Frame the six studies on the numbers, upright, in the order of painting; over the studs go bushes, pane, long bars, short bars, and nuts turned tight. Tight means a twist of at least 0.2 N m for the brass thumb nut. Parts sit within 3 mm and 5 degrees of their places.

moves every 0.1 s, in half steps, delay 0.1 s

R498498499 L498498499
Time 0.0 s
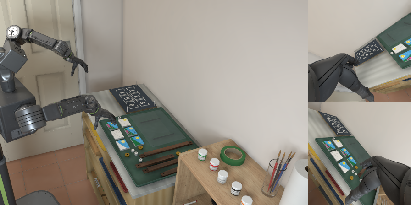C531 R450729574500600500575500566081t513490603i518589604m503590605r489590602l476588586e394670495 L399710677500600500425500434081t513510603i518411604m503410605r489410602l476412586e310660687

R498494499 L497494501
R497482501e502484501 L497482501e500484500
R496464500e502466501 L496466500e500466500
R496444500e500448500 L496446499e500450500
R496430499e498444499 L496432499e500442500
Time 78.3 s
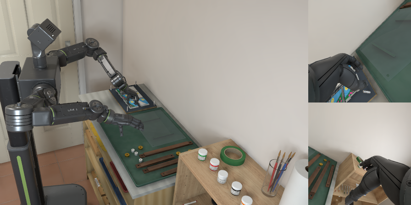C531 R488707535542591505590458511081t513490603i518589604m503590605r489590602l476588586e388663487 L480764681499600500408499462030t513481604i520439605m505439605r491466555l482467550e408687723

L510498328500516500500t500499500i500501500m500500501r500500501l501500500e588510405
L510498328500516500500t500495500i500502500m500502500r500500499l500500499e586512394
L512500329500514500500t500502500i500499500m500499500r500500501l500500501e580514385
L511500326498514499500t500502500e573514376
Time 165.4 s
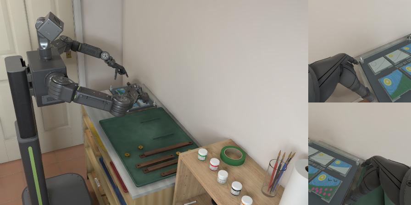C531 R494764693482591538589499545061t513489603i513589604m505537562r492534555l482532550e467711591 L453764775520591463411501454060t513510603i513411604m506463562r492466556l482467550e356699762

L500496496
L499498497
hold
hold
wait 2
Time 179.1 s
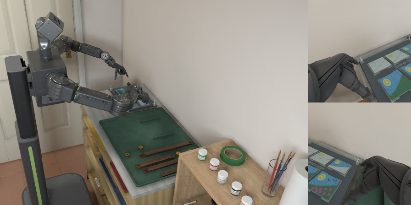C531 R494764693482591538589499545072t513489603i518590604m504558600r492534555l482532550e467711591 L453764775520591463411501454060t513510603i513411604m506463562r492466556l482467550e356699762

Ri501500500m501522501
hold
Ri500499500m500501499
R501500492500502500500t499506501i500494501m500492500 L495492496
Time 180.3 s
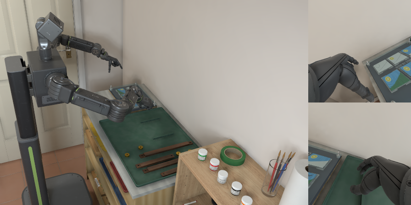C531 R503764669495594535599499517036t513515605i520564605m505563605r492534555l482532550e466710574 L438742773528595485414517451060t512510603i513411604m506463562r492466556l482467550e330689761

R558500338483560500500t500500499i500499500m500499500e483482432 L403352480543488489500
R558498338482560502500t500504500i500498500m500499500 L405358481540488490500
R558498338481560504500t500502500 L411368481538488491500
R556498337483560504500t500502500m500499500 L427394485531492493500
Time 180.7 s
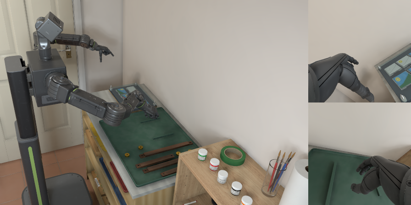C531 R513764644505596526599500485032t513517604i520561605m505561605r492534555l482532550e463707563 L424719770534594508419534451060t512510603i513411604m506463562r492466556l482467550e313692755

R558500338483560506500t500506499i500496499m500496499r500500499l500501499e486482458 L449426489523494496500
R558500338484560507500t500502500i500499500m500499500r500499500l500501500 L470458495
R560500339484560509500t500506499i500498500m500497500r500500499l500500499 L484480496506498500500
R557498340486560509500t500497501i500501501m500502501r500500501l500500501e496472481
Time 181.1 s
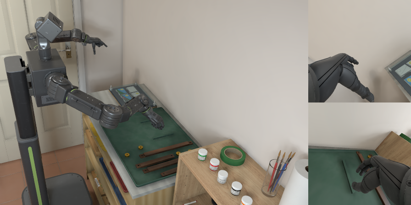C531 R522765618508598516589500454025t513521604i520559605m505559605r492534555l482533549e460705556 L416708769536591521422542453060t512510603i513411604m506463562r492466556l482467550e308693752

R557498340486560509500e505456493 L496496499
R558498338488560510500i500501500l500500501e511444504
R558498338487560512500e515450517
R557510346489556513500e520472531
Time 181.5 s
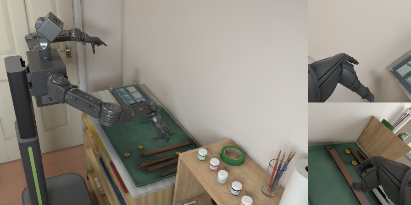C531 R532765593506600506570501428029t513519605i520560605m505560605r492534556l482533550e461698556 L415707769536591522422542453060t512510603i513411604m506463562r492466556l482467550e307693752

R551528361489550511500e522500543
R541542394493540508500
R525548430496526505500
R512538464497514501500
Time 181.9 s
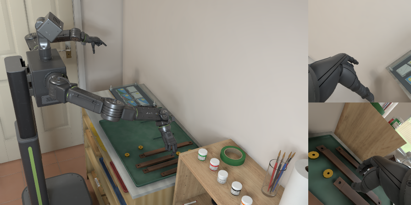C531 R539769572500600501548501413029t513518605i520560605m505560606r492534556l482533550e464699562 L415707769536591522422542453060t512510603i513411604m506463562r492466556l482467550e307693752

R504524484
hold
hold
hold
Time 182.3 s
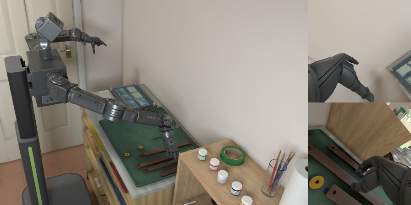C531 R541773569500600500545500411029t513518605i520560605m505560606r492534556l482533550e464701563 L415707769536591522422542453060t512510603i513411604m506463562r492466556l482467550e307693752

hold
hold
hold
R497498501 L497500501
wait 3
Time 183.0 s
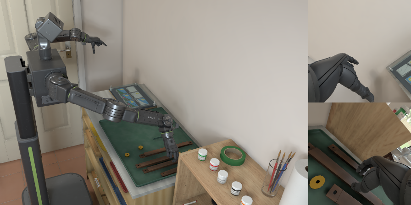C531 R541774569500600500545500411029t513518605i520560605m505560606r492534556l482533550e464701563 L415707769536591522422542453060t512510603i513411604m506463562r492466556l482467550e307693752

R497500501 L498498499
R497508501
R497516501
R498530499
R498538499
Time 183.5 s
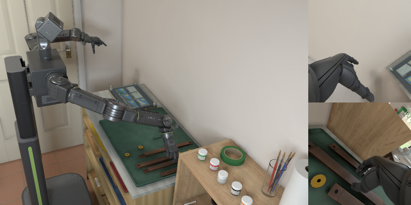C531 R541776570500600500545500411029t513518605i520560605m505560606r492534556l482533550e464702564 L415707769536591522422542453060t512510603i513411604m506463562r492466556l482467550e307693752

R498540499
R498532499
R498522499
hold
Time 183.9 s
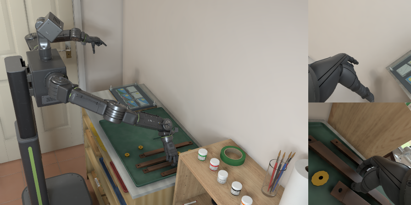C531 R541781569500600500545500411029t513518605i520560605m505560606r492534556l482533550e465705567 L415707769536591522422542453060t512510603i513411604m506463562r492466556l482467550e307693752

hold
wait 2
Rt500507500i500496500m500495500
hold
Ri500495500m500494499
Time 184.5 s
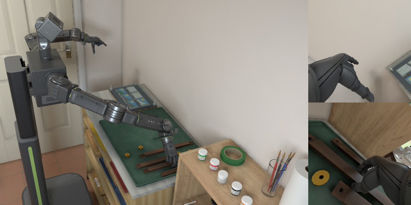C531 R541782570500600500545500411025t513520605i520558605m505558606r492534556l482533550e465706567 L415707770536591522422542453060t512510603i513411604m506463562r492466556l482467550e307693752

Rt500503499i500499500m500499499
Rt500508498i500498500m500497499r500500499l500500499
Rt501513496i499496498m500495498r500500497l500500498
Rt501514496i499495498m500494498l501500498
Rl501500498
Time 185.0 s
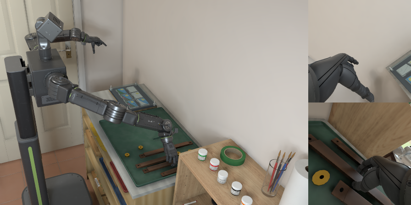C531 R541782570500600500545500411022t513523605i520557605m505557605r492534554l482533549e465706567 L415707770536591522422542453060t512510603i513411604m506463562r492466556l482467550e307693752

R498496499i500494499m500493498r500500498l501500498
R498490499r500500498
R499470497r500500498l500500498
R498444499
